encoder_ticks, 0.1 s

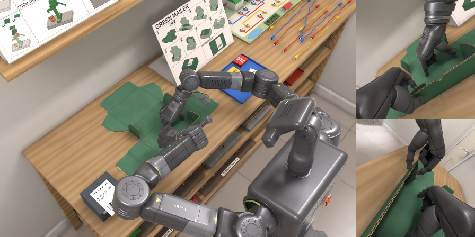R joints 84 24 -71 78 98 -70 -43, 546 -17 833, 2 0 -100, -2 100 0, 71, tips 15 -12 123, 15 104 124, 6 43 74, -9 40 66, -21 39 60. L joints 112 32 -103 124 55 -84 99, 476 73 876, 7 0 -100, -100 -5 -7, 6, tips 17 -32 124, 16 -62 124, 7 -45 63, -10 -42 57, -22 -41 51. Torso joints 185. Base. Camera -11 593 2018, 39 -45 -81, -74 -67 2
3008,2323,1236,2933,3165,1246,1555,71,15,-12,123,15,104,124,6,43,74,-9,40,66,-21,39,60,3325,2410,878,3455,2670,1095,3180,6,17,-32,124,16,-62,124,7,-45,63,-10,-42,57,-22,-41,51,185,0,0,2048

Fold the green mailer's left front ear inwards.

2987,2326,1232,2929,3165,1257,1539,56,17,-6,124,18,98,127,6,43,74,-9,40,66,-21,39,59,3329,2430,881,3451,2681,1104,3157,0,16,-35,123,16,-62,124,7,-45,62,-10,-41,56,-21,-41,51,184,0,0,2048
